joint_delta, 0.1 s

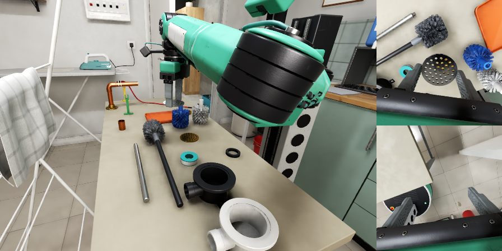R joints 26 113 -13 127 -65 89 -151, 355 -456 971, 0 0 -100, 0 -100 0, 110. L joints 102 43 -80 121 -74 100 -128, 455 151 968, 1 0 -100, -47 -88 0, 69. Torso joints 474. Camera 511 723 1139, -17 -89 -41, -99 17 3

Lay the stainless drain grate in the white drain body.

R499500500500499500500500 L503585501534512510488493
